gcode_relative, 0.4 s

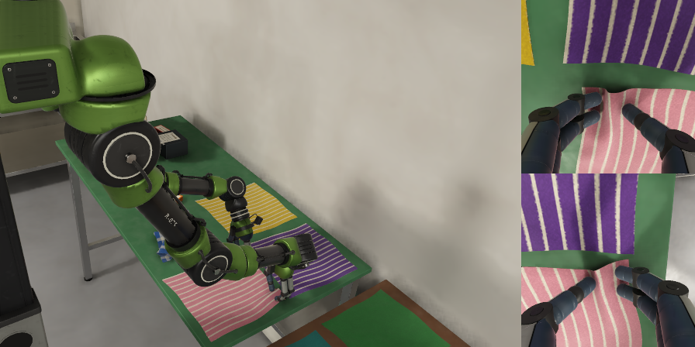R 580 -131 17, 0 1 -100, 1 -100 -1, 22, tips 0 -23 146, 12 16 146, -12 17 146. L 575 65 17, 0 -1 -100, 1 -100 1, 24, tips 0 25 146, 12 -16 147, -12 -16 147. Base. Camera -150 -887 1071, 54 66 -52, 80 -59 9

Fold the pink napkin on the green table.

T1 G91 G1 X0.0 Y0.0 Z0.0 A0.0 B0.0 C0.0 S14.1
T1 M100 (thumb) 0.0 -4.1 0.2
T1 M100 (index) 0.0 -5.7 -0.1
T1 M100 (middle) 0.0 -4.2 0.0
T2 G91 G1 X0.0 Y0.0 Z0.0 A0.0 B0.0 C0.0 S15.9
T2 M100 (index) 0.0 5.8 -0.1
T2 M100 (middle) 0.0 5.7 -0.2
